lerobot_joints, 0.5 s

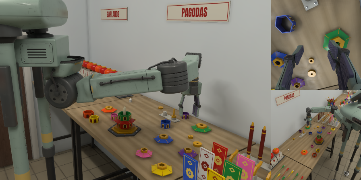R joints 18 99 -91 87 -80 90 -28, 730 247 89, -2 0 -100, 99 12 -2, 58. Torso joints 618. Base. Camera 402 -844 507, 7 96 -27, 100 -7 1
{"j1.pos": 17.9, "j2.pos": 99.3, "j3.pos": -91.1, "j4.pos": 87.3, "j5.pos": -79.7, "j6.pos": 90.0, "j7.pos": -27.9, "grip.pos": 49, "t1.pos": 617.6, "forward.pos": 0.0, "left.pos": 0.0, "turn_left.pos": 0.0}

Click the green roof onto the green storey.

{"j1.pos": 12.7, "j2.pos": 97.5, "j3.pos": -93.6, "j4.pos": 72.1, "j5.pos": -81.8, "j6.pos": 89.5, "j7.pos": -32.8, "grip.pos": 49, "t1.pos": 617.6, "forward.pos": -0.1, "left.pos": -0.2, "turn_left.pos": 0.0}
